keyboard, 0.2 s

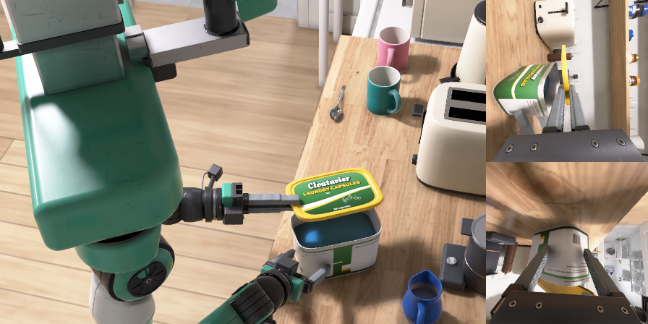R 46 1254 933, 43 52 74, -86 0 51, 68. L 22 1152 1001, 100 7 3, 7 -100 2, 8. Base. Camera 1313, -5 72 70, 100 7 0

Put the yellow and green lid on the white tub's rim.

L> d1 s10 e2 j1 x8
